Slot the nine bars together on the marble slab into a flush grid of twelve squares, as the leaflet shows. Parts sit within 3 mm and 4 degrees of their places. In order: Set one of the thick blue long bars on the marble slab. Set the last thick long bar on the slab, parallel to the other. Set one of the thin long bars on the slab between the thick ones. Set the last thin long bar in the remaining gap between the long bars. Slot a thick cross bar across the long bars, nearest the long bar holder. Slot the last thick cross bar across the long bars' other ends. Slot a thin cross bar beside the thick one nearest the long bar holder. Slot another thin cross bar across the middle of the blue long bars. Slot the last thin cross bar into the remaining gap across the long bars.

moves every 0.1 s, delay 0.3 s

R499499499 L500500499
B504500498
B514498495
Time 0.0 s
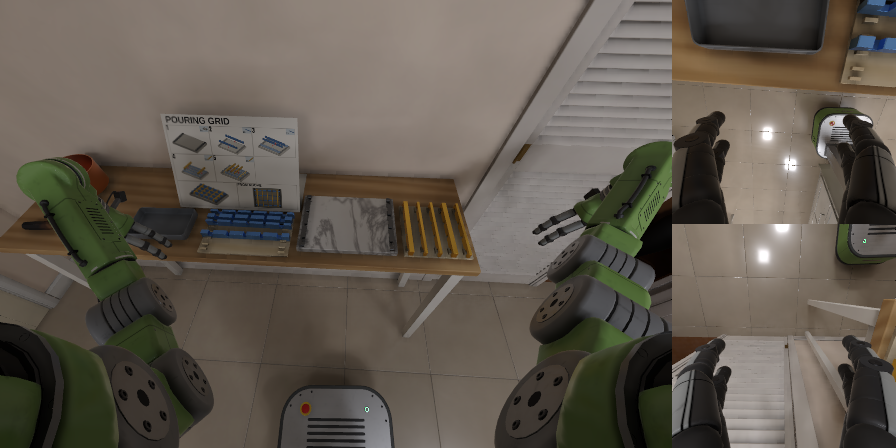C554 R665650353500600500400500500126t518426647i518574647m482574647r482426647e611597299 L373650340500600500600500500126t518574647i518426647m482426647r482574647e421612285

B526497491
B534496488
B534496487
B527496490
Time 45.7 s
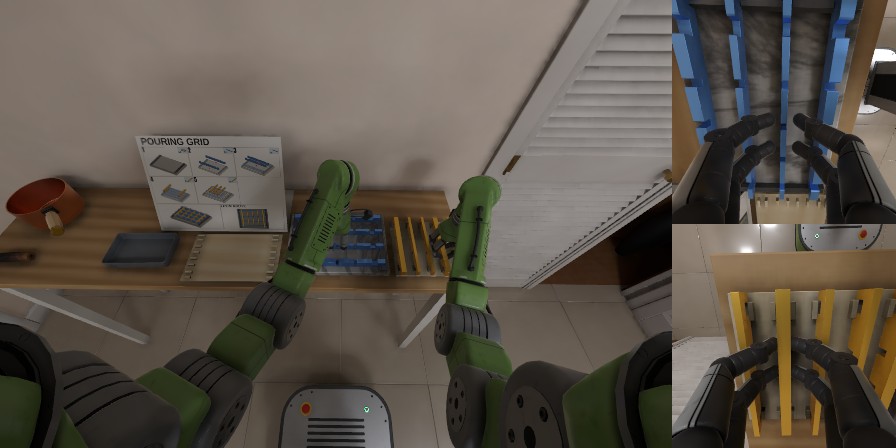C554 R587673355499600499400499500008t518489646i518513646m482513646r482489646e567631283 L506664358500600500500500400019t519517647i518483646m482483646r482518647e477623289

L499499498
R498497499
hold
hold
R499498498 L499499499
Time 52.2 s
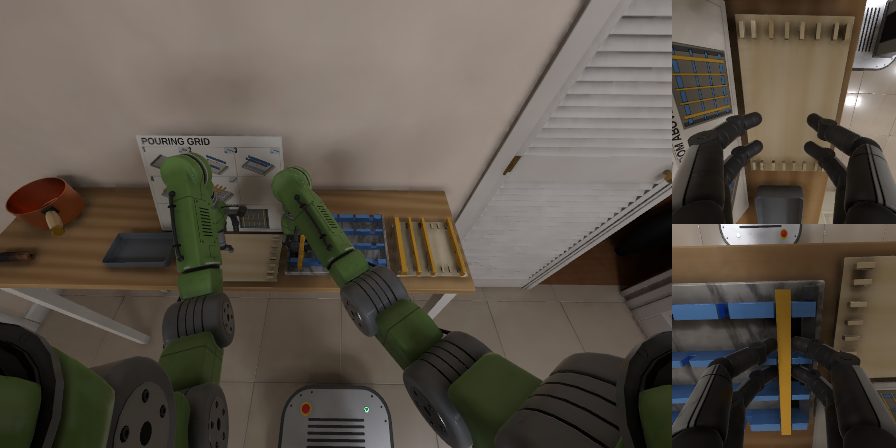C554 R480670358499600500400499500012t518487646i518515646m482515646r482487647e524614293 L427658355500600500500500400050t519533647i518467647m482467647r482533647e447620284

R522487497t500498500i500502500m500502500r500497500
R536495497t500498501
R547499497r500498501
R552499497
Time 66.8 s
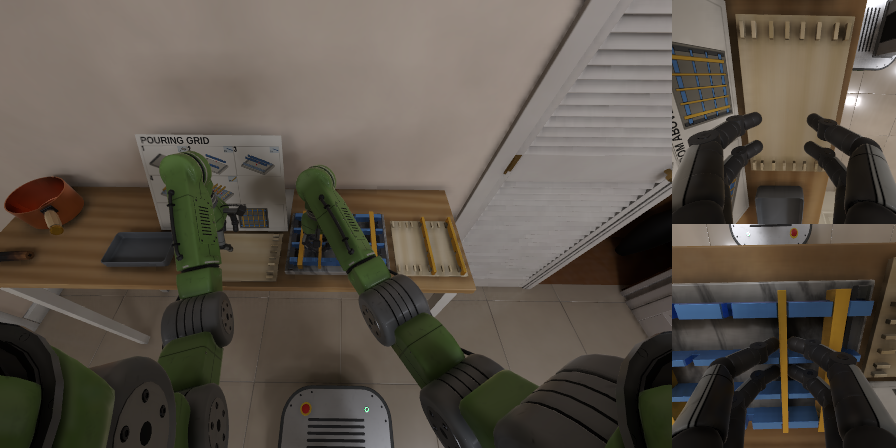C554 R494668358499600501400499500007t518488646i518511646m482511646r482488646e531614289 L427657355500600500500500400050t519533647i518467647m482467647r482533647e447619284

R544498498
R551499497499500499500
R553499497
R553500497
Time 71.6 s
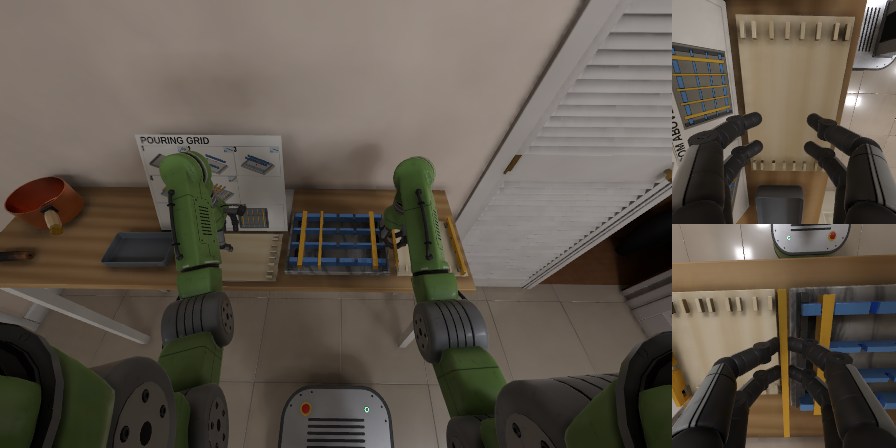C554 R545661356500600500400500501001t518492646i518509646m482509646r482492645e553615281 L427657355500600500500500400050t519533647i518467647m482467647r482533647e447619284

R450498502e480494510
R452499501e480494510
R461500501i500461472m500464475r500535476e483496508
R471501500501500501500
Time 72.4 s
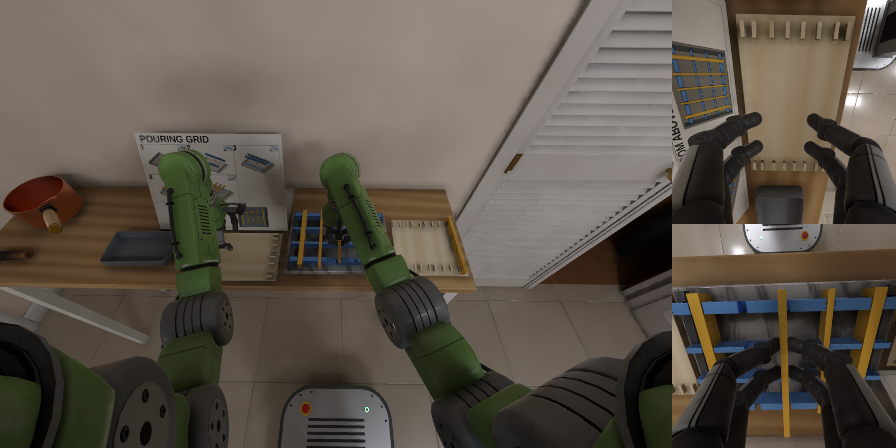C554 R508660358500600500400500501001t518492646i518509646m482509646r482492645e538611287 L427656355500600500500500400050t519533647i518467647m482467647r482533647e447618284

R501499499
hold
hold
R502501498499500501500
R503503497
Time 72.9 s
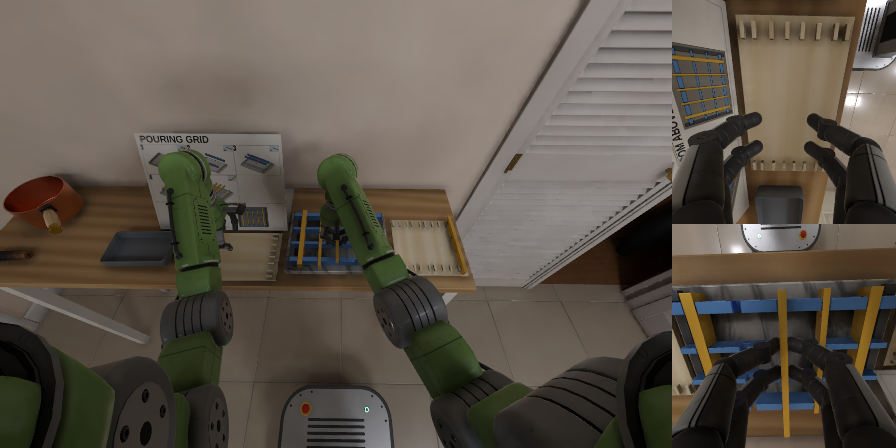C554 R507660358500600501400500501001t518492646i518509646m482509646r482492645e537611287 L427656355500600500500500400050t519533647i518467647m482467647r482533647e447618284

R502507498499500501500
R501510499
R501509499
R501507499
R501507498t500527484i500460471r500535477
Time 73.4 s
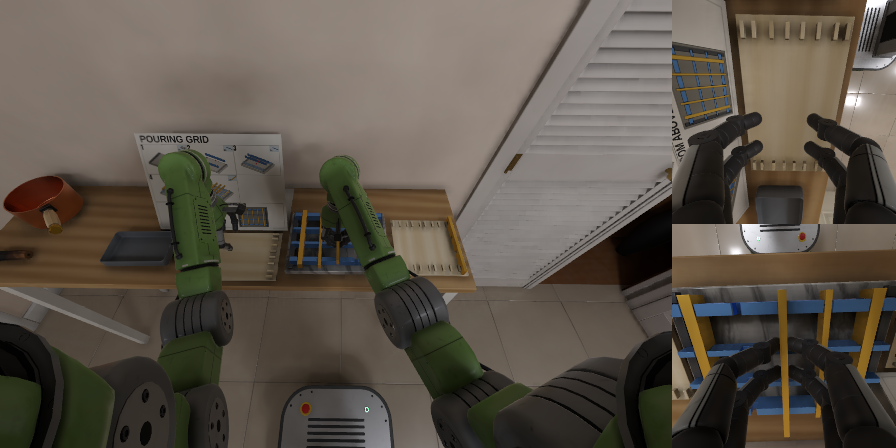C554 R507662358499600499400499501001t518492646i518509646m482509646r482492645e538612288 L427656355500600500500500400050t519533647i518467647m482467647r482533647e447618284

R501507498
R501505499
R501503499
hold
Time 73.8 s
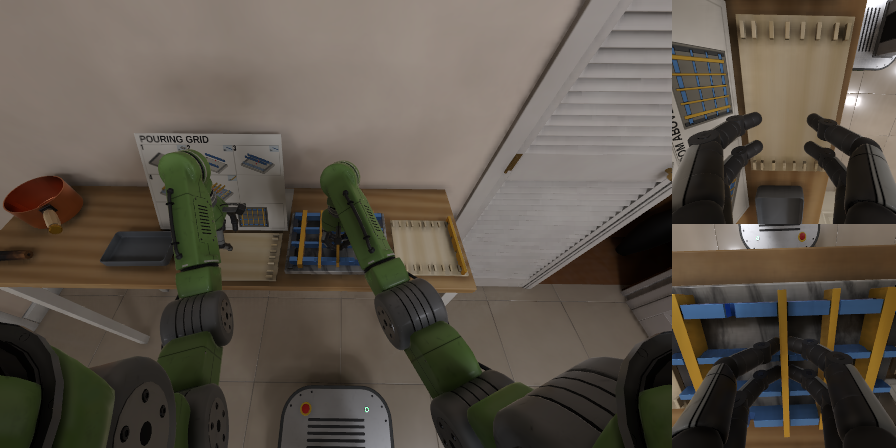C554 R507666358498600499400498501001t518492646i518509646m482509646r482492645e538613287 L427656355500600500500500400050t519533647i518467647m482467647r482533647e447618284

hold
Rt500521489i500468480m500472484r500527485
Rt500507497i500488495m500489496r500510496
R501499499t500499500i500501500m500501500r500499500
R501498499t500499500m500501500
R501495499t500499500i500501500m500501500r500499500
R501491499t500498499i500501499m500501499r500499499
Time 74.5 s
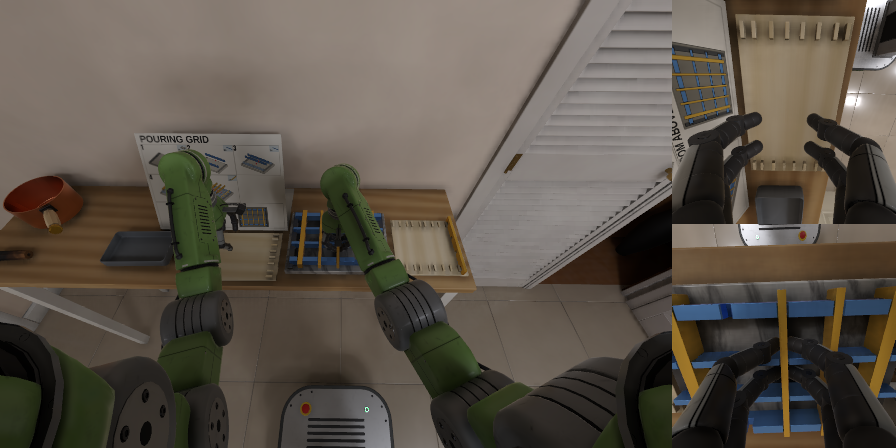C554 R507668358498600499400498501002t518491646i518509646m482509646r482491646e538614287 L427656355500600500500500400050t519533647i518467647m482467647r482533647e447618284

R504486498t500495499i500506499m500505499r500495499
R510484498t500494500i500507500m500506500r500494500
R526490498t500496501
R541496498t500498501i500502501r500497501
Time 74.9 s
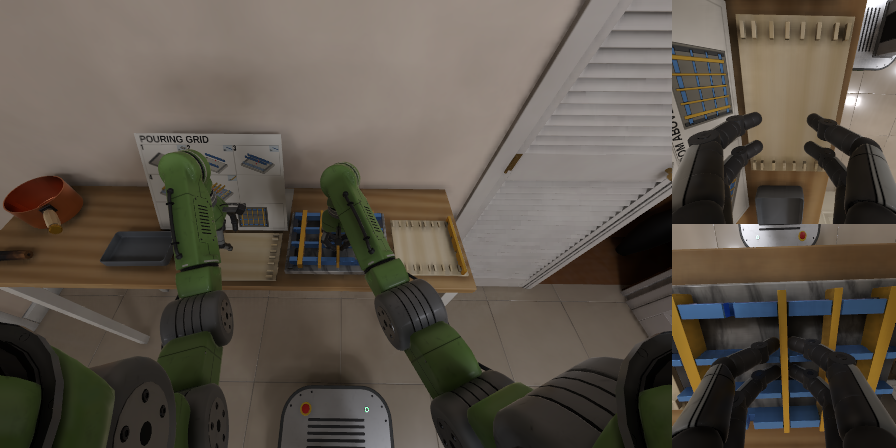C554 R507667358498600499400498501007t518489646i518511647m482512647r482489646e538613287 L427656355500600500500500400050t519533647i518467647m482467647r482533647e447618284

R551499497
R555499497
R556500497500500499500
R555500497
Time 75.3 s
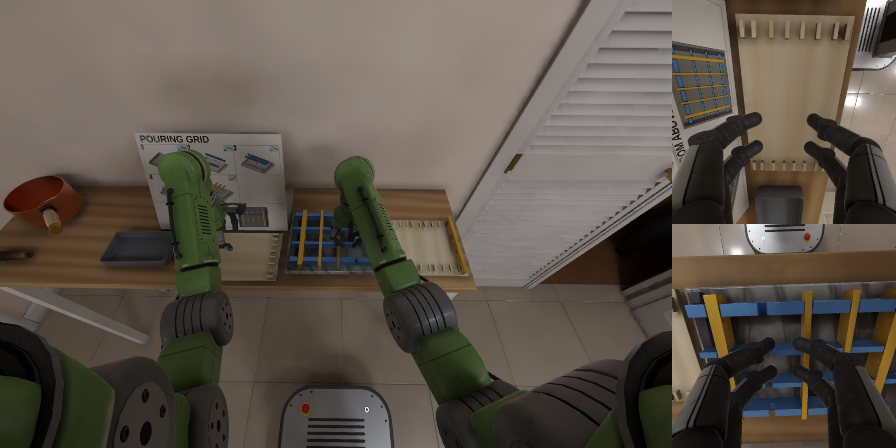C554 R518662357498600499400498501019t518483646i518518647m482517646r482483646e543613285 L427656355500600500500500400050t519533647i518467647m482467647r482533647e447618284

R555499497
R555499497
R555499497
R555500497
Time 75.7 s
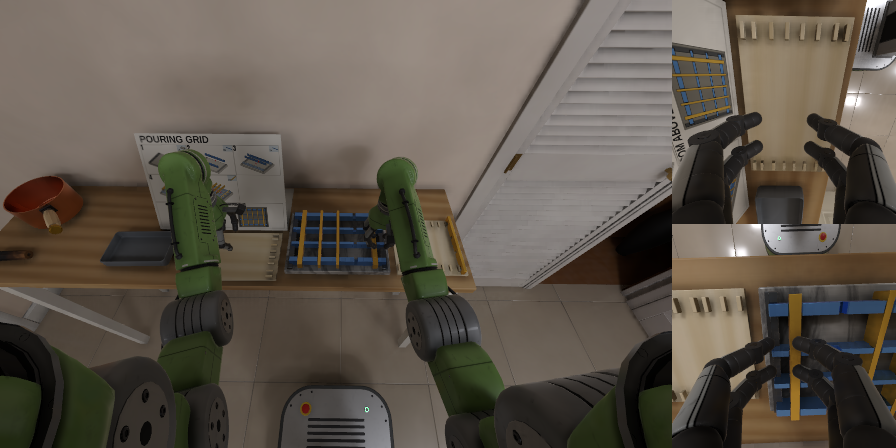C554 R541662357498600499400498501019t518483647i518517647m482518646r482483646e551615282 L427656355500600500500500400050t519533647i518467647m482467647r482533647e446618284

R555500497501499498500
R555499497
R554499497
R553499497
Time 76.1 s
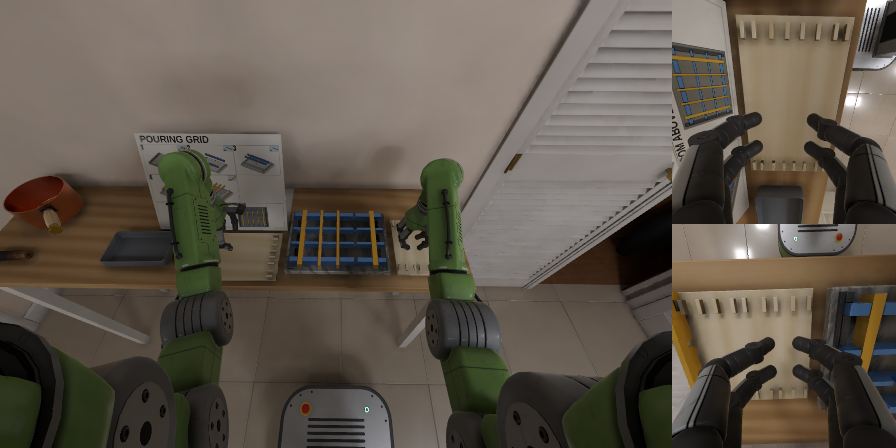C554 R565662356498600499400498501019t518483647i518517647m482518646r482483646e560615281 L427656355500600500500500400050t519533647i518467647m482467647r482533647e446618284

R546502497
R536504497
R520505498
R507504499
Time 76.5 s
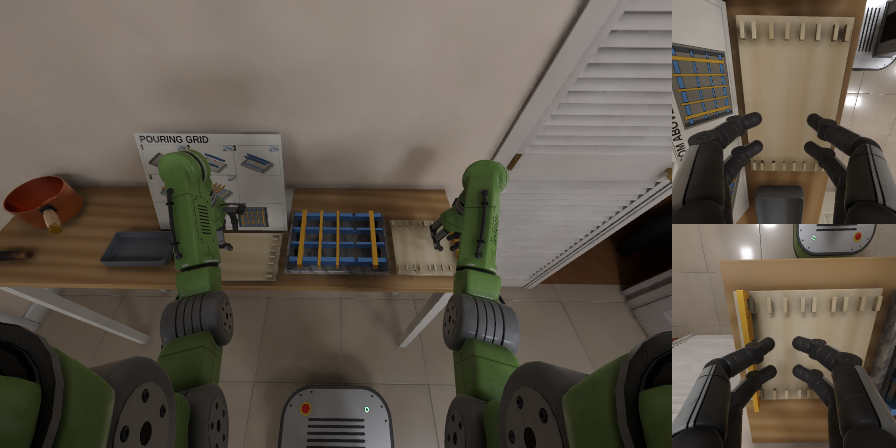C554 R586662355499600500400499500019t518483647i518517647m482518646r482483646e568615283 L427656355500600500500500400050t519533647i518467647m482467647r482533647e446619284

hold
hold
hold
hold
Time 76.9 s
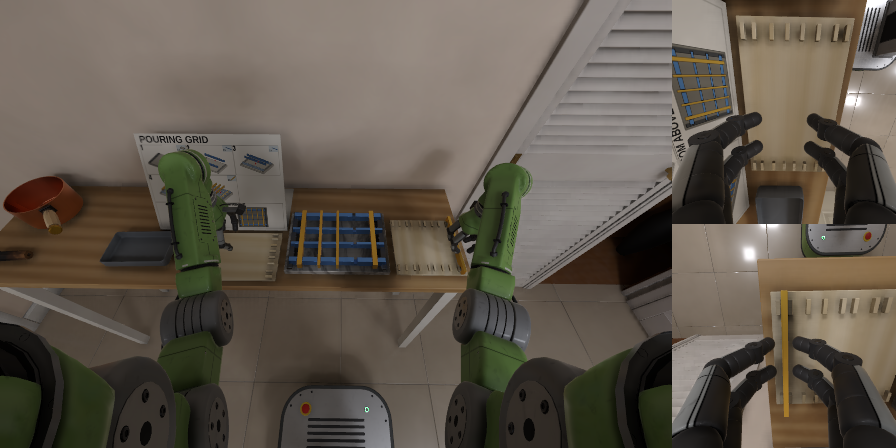C554 R598664355499600500400499500019t518483647i518517647m482518646r482483646e571616284 L427656355500600500500500400050t519533647i518467647m482467647r482533647e446618284

R499502499
R499505499
R499510498
R499514499t500503500i500496499m500498500r500502500
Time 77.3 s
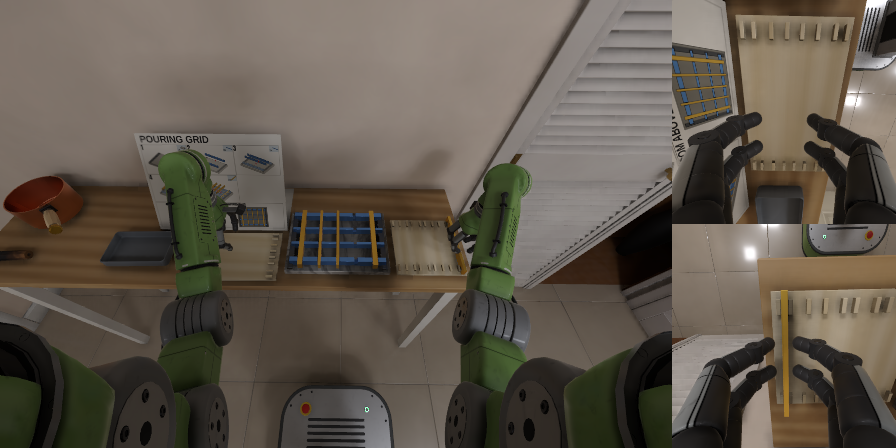C554 R599664355500600500400500500019t518483647i518517647m482518646r482483646e572616284 L427656355500600500500500400050t519533647i518467647m482467647r482533647e446618284

R499512499t500505500i500494499m500496500r500504500
R499507499t500505500i500494500m500496500r500504500
R500503499t500505500i500495500m500496500r500505500
Rt500505500i500495500m500496500r500505500
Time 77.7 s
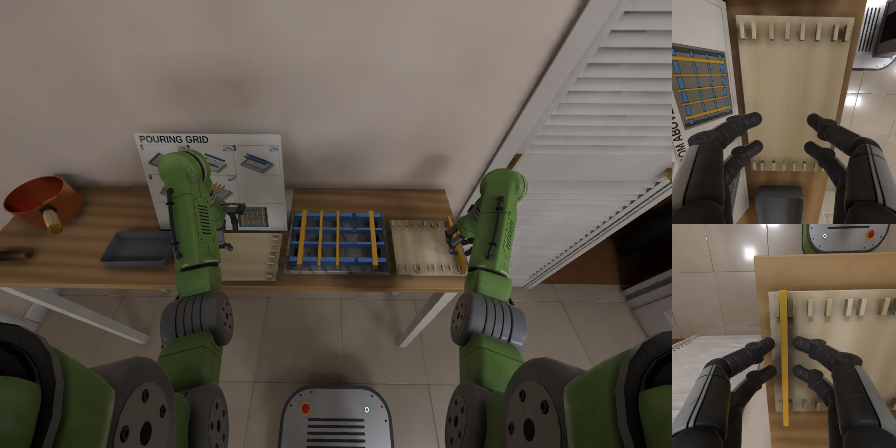C554 R598669355500600500400500500017t518483647i518517647m482517646r482483646e571618284 L427656355500600500500500400050t519533647i518467647m482467647r482533647e446618284

Rt500505500i500495500m500496500r500505500
Rt500500499i500499500m500496500r500505500
Rt500499499i500500499m500498500r500500499
Rt500512495i500483492m500485494r500515493
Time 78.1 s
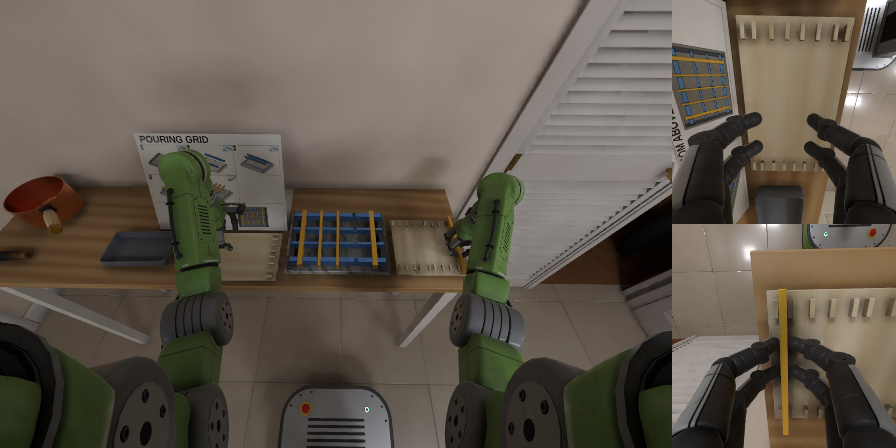C554 R598671355500600500400500500006t518489647i518511647m482513646r482488647e571619283 L427656355500600500500500400050t519533647i518467647m482467647r482533647e446618284

R500499499t500523489i500468482m500472484r500529483
R500495499t500530482i500460472m500462473r500539473
R499489499t500528483
R496480499
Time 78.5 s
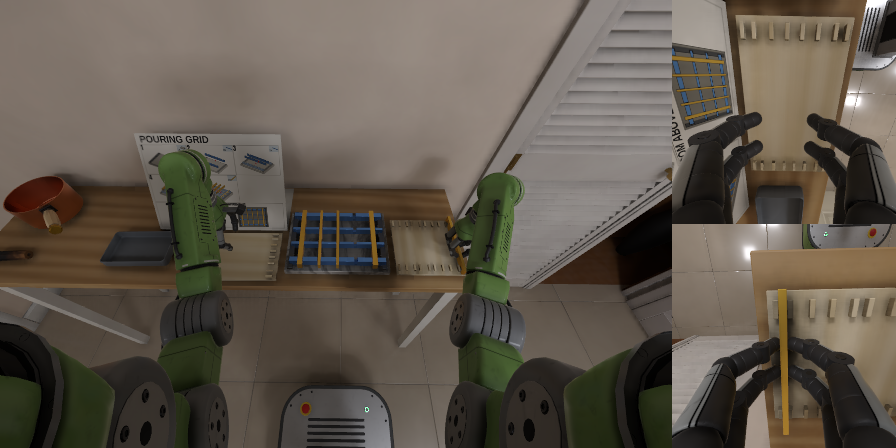C554 R598671355500600500400500500004t518490646i518510647m482510647r482490646e571619283 L427656355500600500500500400050t519533647i518467647m482467647r482533647e446618284

R491473499m500464475r500536475
R477477499
R462485500
R452492501500501500500
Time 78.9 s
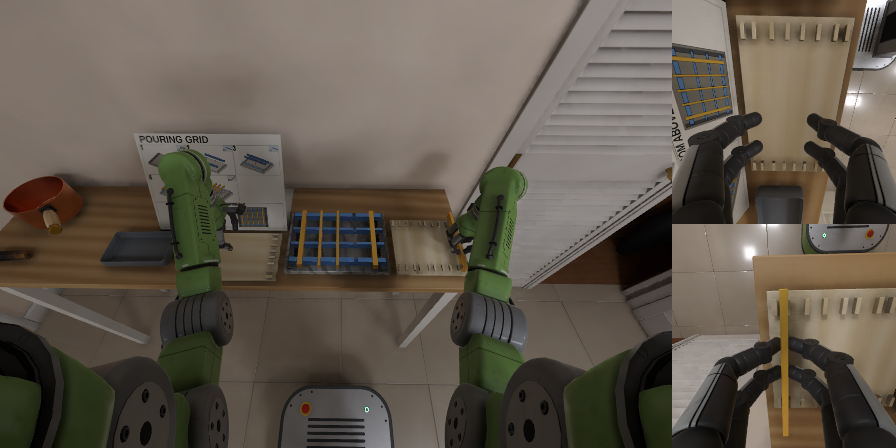C554 R597665355500600500400500500001t518492646i518510646m482509646r482492646e571617283 L427656355500600500500500400050t519533647i518467647m482467647r482533647e446618284

R447497502
R445500502
R445500502
R445499502
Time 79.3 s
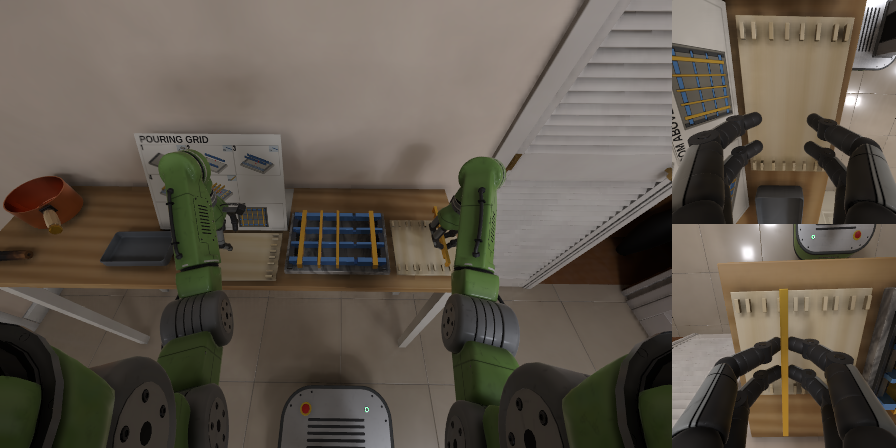C554 R580659355501600501400501501001t518492646i518510646m482509646r482492646e565614282 L427656355500600500500500400050t519533647i518467647m482467647r482533647e446618284

R445499501
R446499501
R446500501
R445499502
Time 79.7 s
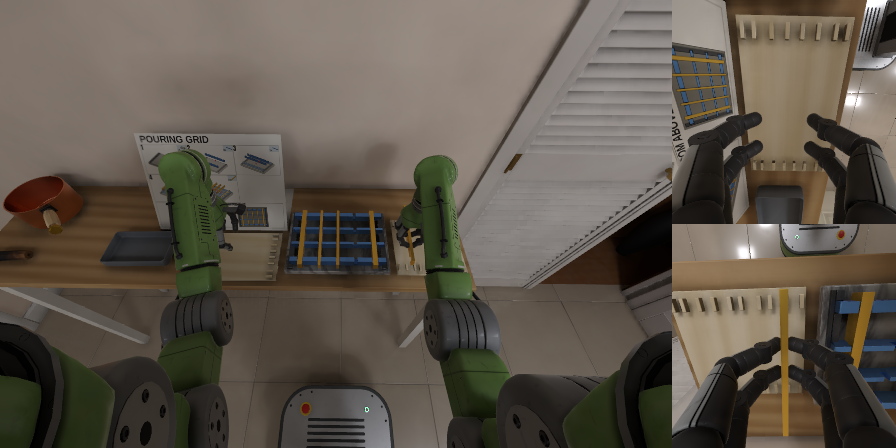C554 R556659357501600500400501501001t518492646i518510646m482509646r482492646e557613280 L427656355500600500500500400050t519533647i518467647m482467647r482533647e446618284

R447500502
R456501501
R466501500
R481501500
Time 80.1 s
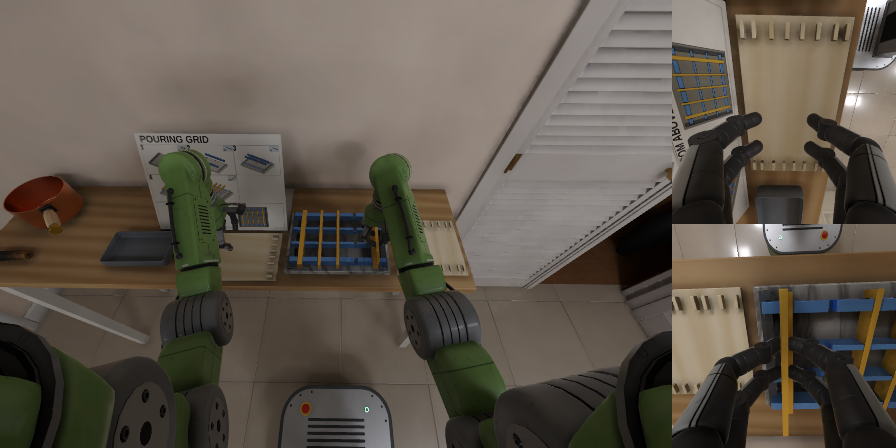C554 R533660357501600500400501501001t518492646i518510646m482509646r482492646e549611282 L427656355500600500500500400050t519533647i518467647m482467647r482533647e446618284

R494501499
hold
R501499499
hold
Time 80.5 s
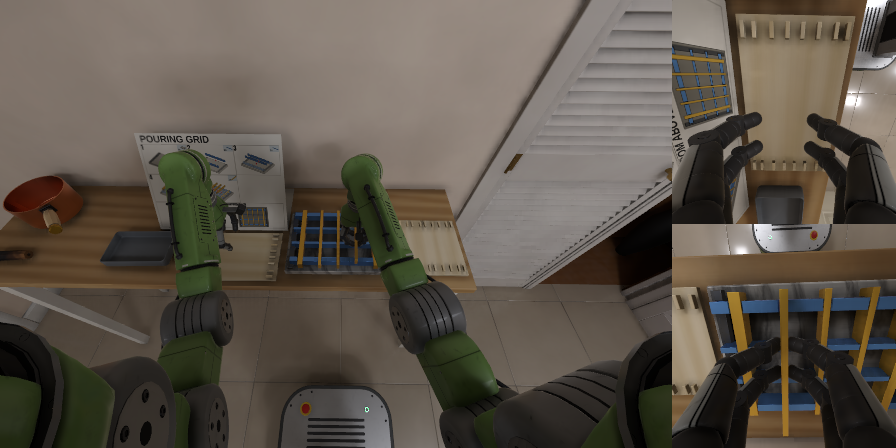C554 R520661358501600500400501501001t518492646i518510646m482509646r482492646e543609285 L427656355500600500500500400050t519533647i518467647m482467647r482533647e447618284

hold
R501500499500499502500
R502502499500498503500
R502506499
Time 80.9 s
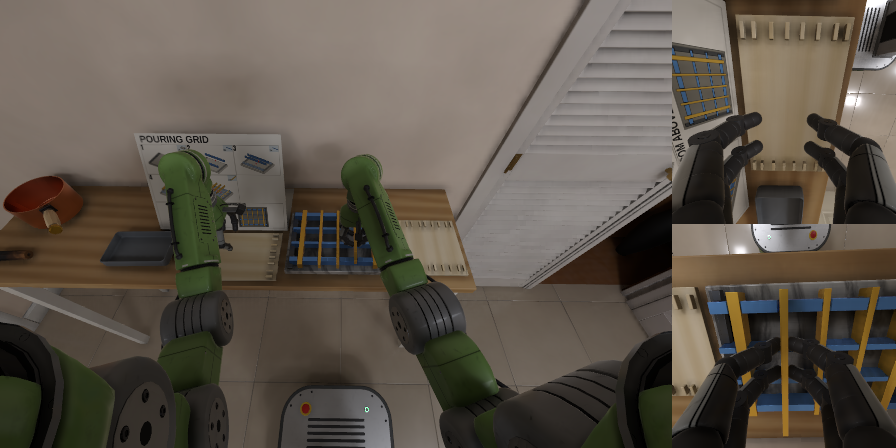C554 R520661358500600500400500501001t518492646i518510646m482509646r482492646e543610285 L427656355500600500500500400050t519533647i518467647m482467647r482533647e446618284

R502509499
R502509499
R501508499
R500508499
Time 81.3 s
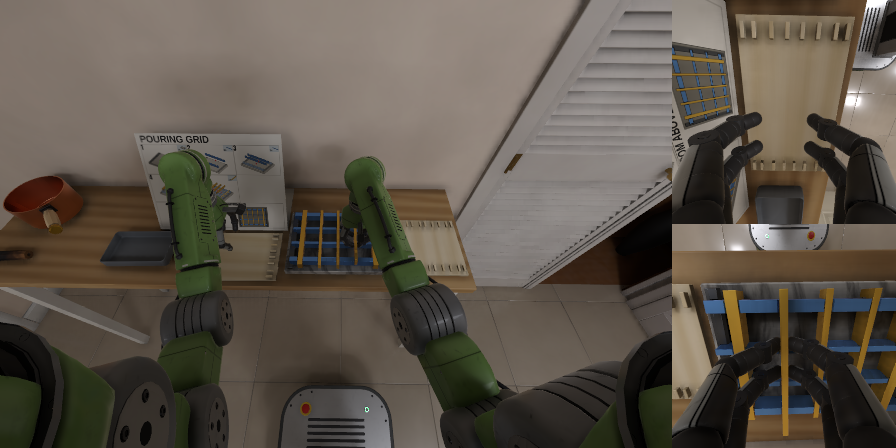C554 R520663358498600500400498499001t519492646i518510646m482509646r482492646e544610284 L427656355500600500500500400050t519533647i518467647m482467647r482533647e446618284

R500508499
R501506499
R501504499
hold
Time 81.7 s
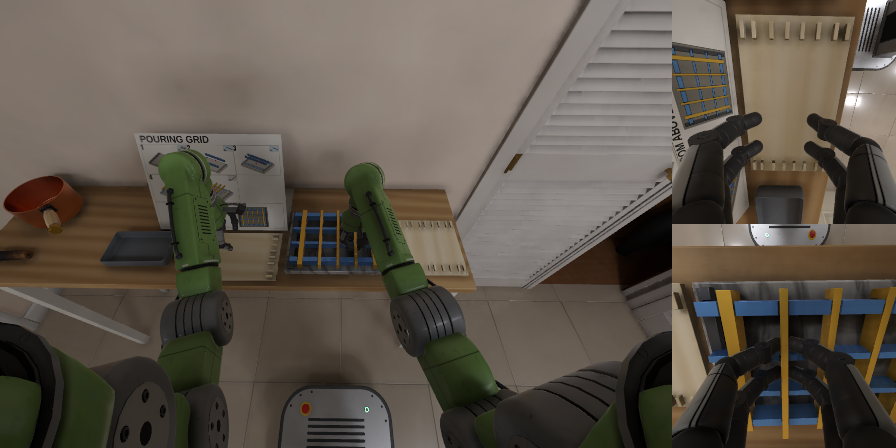C554 R520667358498600500400498499001t519492646i518509646m482509645r482492645e544612284 L427656355500600500500500400050t519533647i518467647m482467647r482533647e447618284

hold
R500500499500500500500t500528482m500464476r500536476
hold
hold
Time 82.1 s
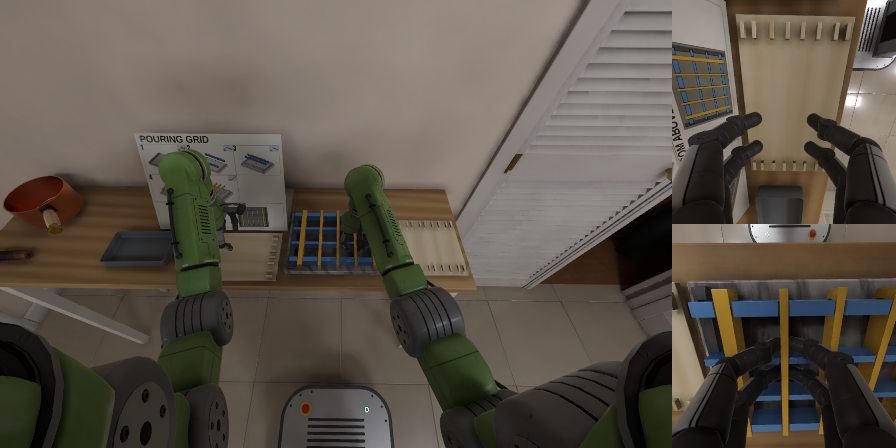C554 R521668358498600500400498499001t519492646i518510646m482509646r482492645e544613284 L427656355500600500500500400050t519533647i518467647m482467647r482533647e447618284

R500499499t500522487i500468481m500471483r500528483
Rt500508497i500488496m500489496r500510496
R501498499t500499500i500501500m500501500r500499500
Rt500499500
R501497499t500499499i500501499m500501499r500499499
R501492499t500498499i500501499m500501499r500499499
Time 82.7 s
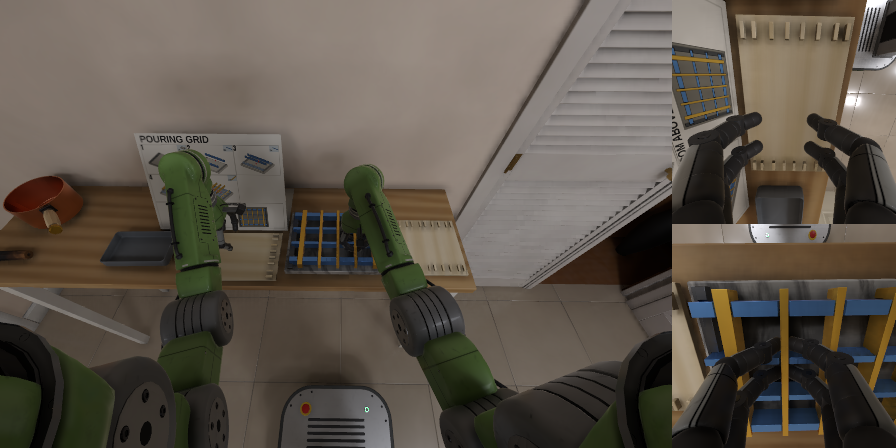C554 R520668358498600500400498499002t519492646i518510647m482509646r482491646e544613284 L427656355500600500500500400050t519533647i518467647m482467647r482533647e446618284

R503483499t500494500i500505500m500505500r500495500
R509475499t500493500i500506500m500507500r500493500
R522476498i500504500m500505501r500494501
R536481498i500503500
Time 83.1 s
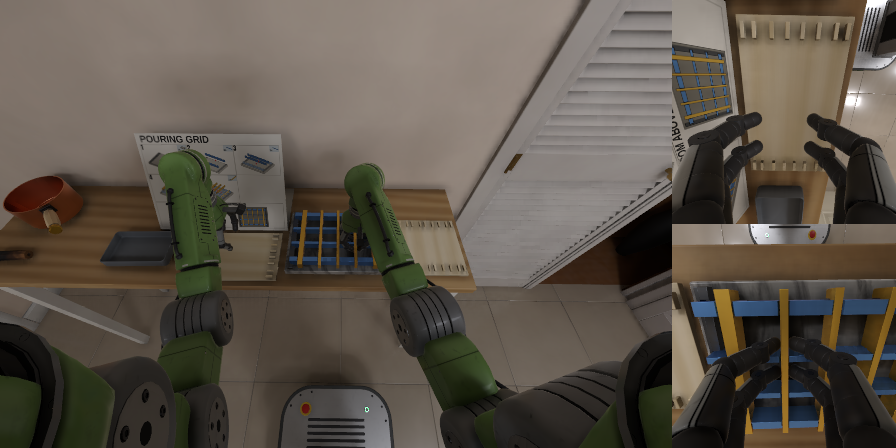C554 R521666358498600500400498499007t519489646i518512646m482512646r482489646e544612284 L427656355500600500500500400050t519533647i518467647m482467647r482533647e447618284

R547488499t500493500i500507500m500506500r500493500
R552495499499500500500t500488501i500512500m500511500r500488500
R552500499t500486501i500514500m500514500r500485500
R552500500m500511500
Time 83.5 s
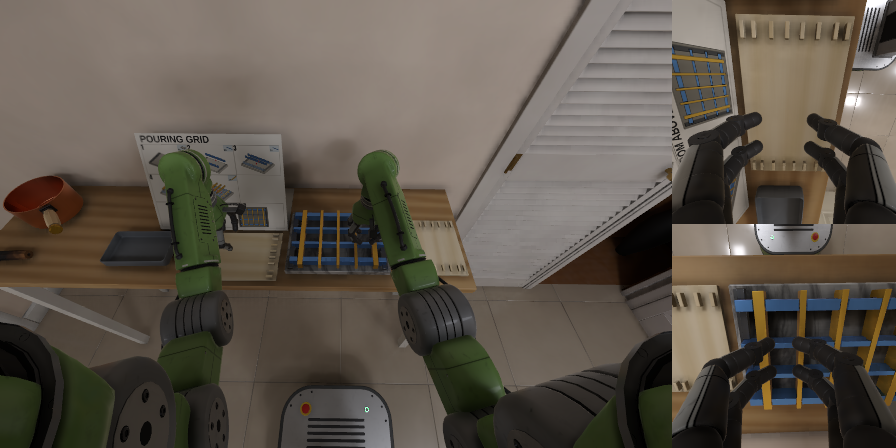C554 R529657358498600500400498499019t519483646i518517646m482518647r482483646e548609283 L427656355500600500500500400050t519533647i518467647m482467647r482533647e447618284

R552499499t500495500
R552499499r500498500
R549500499e517504505
R544499499e516505506 Le500500502
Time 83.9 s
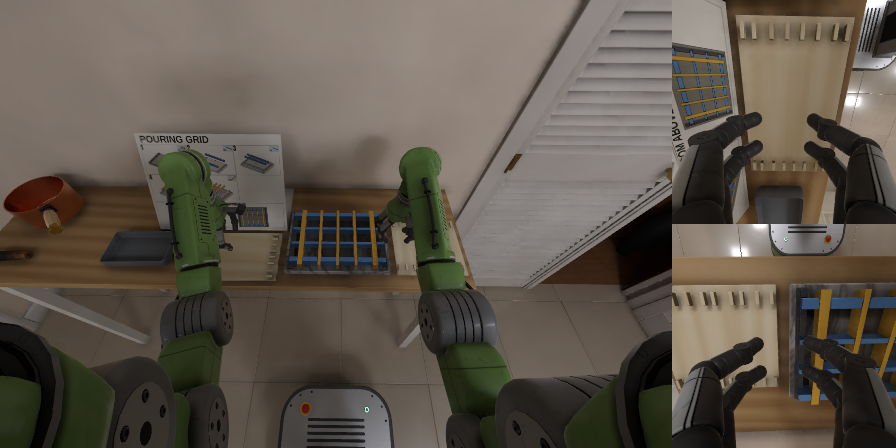C554 R551656358497600499400497499046t519469647i518531647m482530647r482469646e555609283 L427656355500600500500500400050t519533647i518467647m482467647r482533647e446618284

R531499498e511501504
R517499499e506500503 Le500498501
R506500499
hold
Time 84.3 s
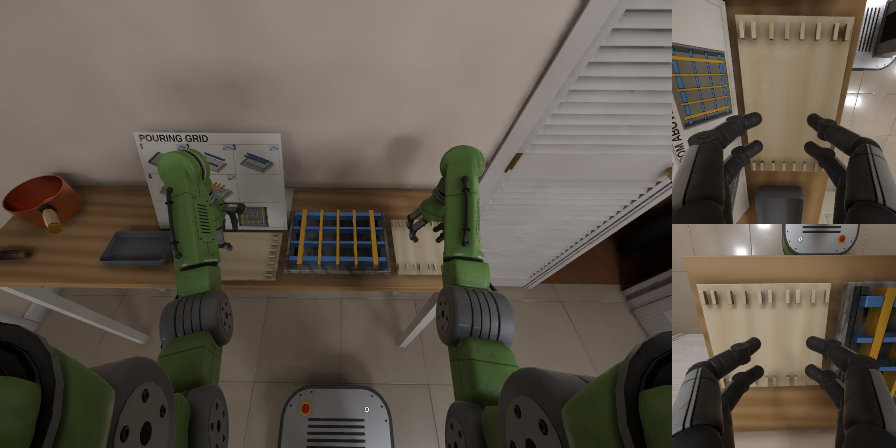C554 R572655358497600499400497499050t519467647i518533647m482533647r482467646e563609284 L427655355500600500500500400050t519533647i518467647m482467647r482533647e446618284

hold
R500499499
hold
hold
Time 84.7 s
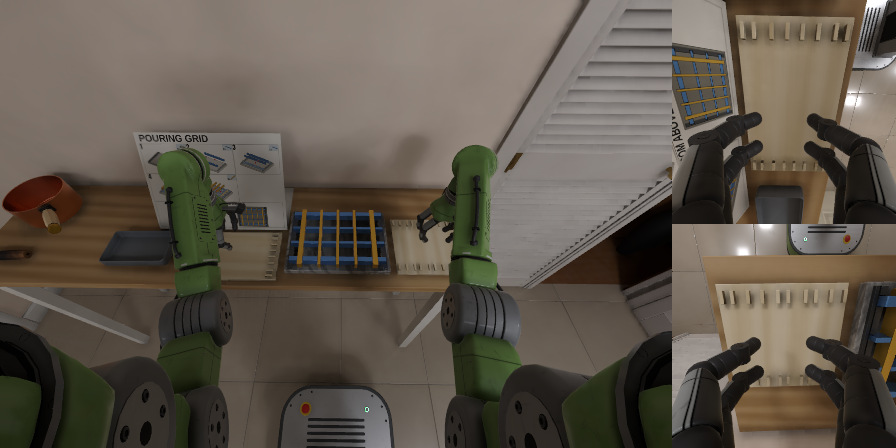C554 R577655358497600499400497499050t519467647i518533647m482533647r482467646e564609285 L427655355500600500500500400050t519533647i518467647m482467647r482533647e446617284

hold
hold
hold
hold
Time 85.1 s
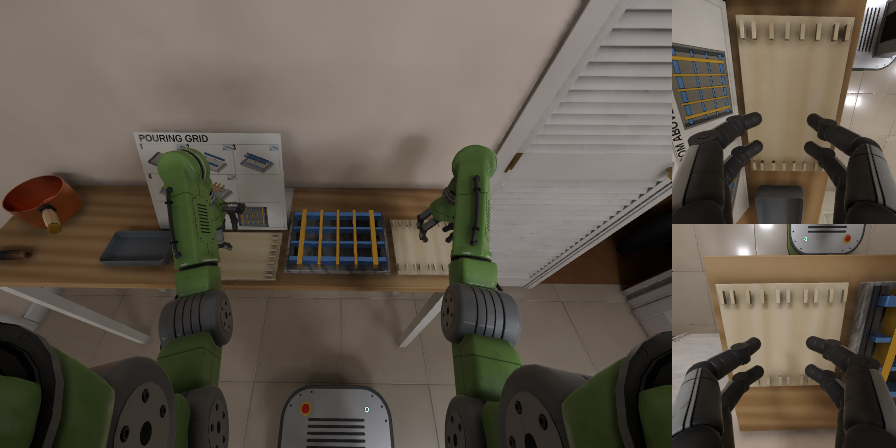C554 R577655358498600499400498499050t519467647i518533647m482533647r482467646e564609285 L427655355500600500500500400050t519533647i518467647m482467647r482533647e446617284

hold
hold
hold
hold
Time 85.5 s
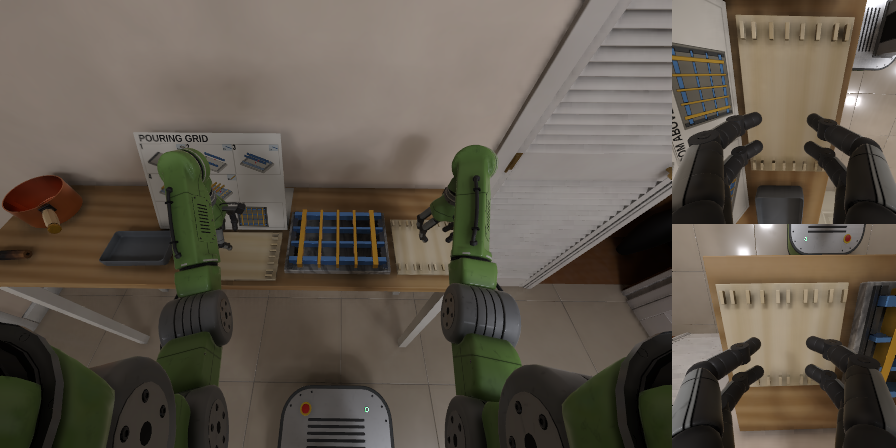C554 R577655358498600499400498499050t519467647i518533647m482533647r482467646e564609285 L427655355500600500500500400050t519533647i518467647m482467647r482533647e446617284

done
